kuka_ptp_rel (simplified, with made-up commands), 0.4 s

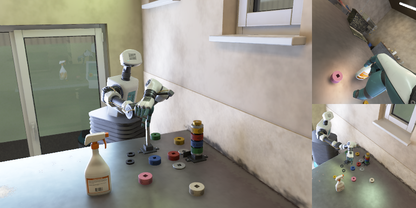R joints 93 16 49 -42 -88 38, 680 -529 234, 5 -34 -94, 36 -87 34, 51, tips 15 2 125, 16 91 126, 7 44 74, -10 40 66, -22 39 60. Torso joints 141. Base. Camera 1416 -1449 665, -57 78 -27, 81 58 -3

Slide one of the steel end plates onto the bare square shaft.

PTP_REL {A1 -3.76, A2 -2.00, A3 -1.43, A4 6.16, A5 3.88, A6 17.35}
GRIP(50.4)
SET_thumb({thumb_x 0.1, thumb_y -0.5, thumb_z -1.0})
SET_index({index_x -0.2, index_y 2.9, index_z 0.0})
SET_middle({middle_x 0.0, middle_y 0.0, middle_z 0.9})
SET_ring({ring_x 0.0, ring_y 0.0, ring_z 1.0})
